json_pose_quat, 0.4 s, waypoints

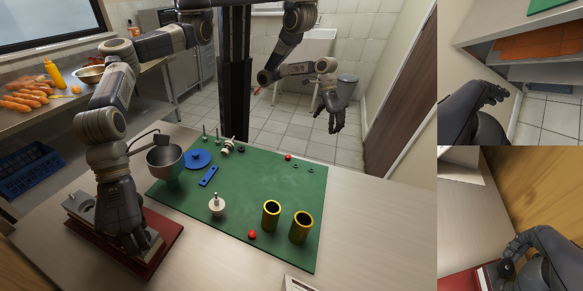R 650 -464 923, 0 0 -100, 100 2 0, 32, tips 15 23 124, 24 71 126, 6 70 126, -10 40 66, -21 39 59. L 302 269 833, -9 0 -100, -100 0 9, 96, tips 15 12 123, 21 -106 124, 4 -106 125, -13 -107 122, -28 -104 102. Base. Camera 898 -341 1321, -76 17 -63, 26 96 -6
{"right": {"position": [0.650, -0.464, 0.923], "rotation": [0.002, -0.701, -0.713, 0.000], "gripper": 0.032, "thumb": [0.015, 0.023, 0.124], "index": [0.024, 0.071, 0.126], "middle": [0.006, 0.070, 0.126], "ring": [-0.010, 0.040, 0.066], "little": [-0.021, 0.039, 0.059]}, "left": {"position": [0.302, 0.269, 0.833], "rotation": [0.031, 0.705, -0.707, -0.032], "gripper": 0.096, "thumb": [0.015, 0.012, 0.123], "index": [0.021, -0.106, 0.124], "middle": [0.004, -0.106, 0.125], "ring": [-0.013, -0.107, 0.122], "little": [-0.028, -0.104, 0.102]}, "base": [0.000, 0.000, 0.000]}

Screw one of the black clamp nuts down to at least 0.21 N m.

{"right": {"position": [0.651, -0.466, 0.922], "rotation": [0.000, -0.502, -0.865, 0.002], "gripper": 0.022, "thumb": [0.015, 0.028, 0.124], "index": [0.024, 0.066, 0.126], "middle": [0.006, 0.067, 0.125], "ring": [-0.010, 0.040, 0.065]}}
